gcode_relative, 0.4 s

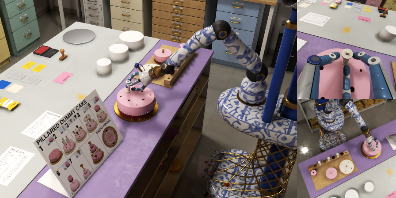R 669 298 136, 79 20 -58, 0 -94 -33, 38, tips 0 -27 145, 21 14 148, -25 15 146. Base. Camera -163 1659 1245, 37 -71 -60, -88 -47 0

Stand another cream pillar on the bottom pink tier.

G91 G1 X-3.7 Y-1.3 Z1.8 A0.0 B0.0 C0.0 S40.4
M100 (thumb) 0.0 -1.0 -0.4
M100 (index) 2.0 0.6 -1.5
M100 (middle) -1.0 0.5 0.0
